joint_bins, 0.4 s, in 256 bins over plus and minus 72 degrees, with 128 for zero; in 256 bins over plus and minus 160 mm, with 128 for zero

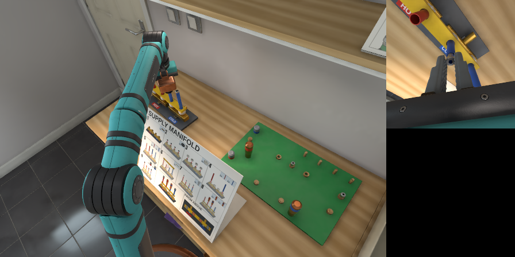R joints -44 17 72 0 90 160, 613 538 166, 0 0 -100, 90 -44 0, 14. Base. Camera 269 -177 833, 32 54 -78, 76 -64 -13

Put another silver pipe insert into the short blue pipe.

128 128 129 128 127 128 18 128 128 128
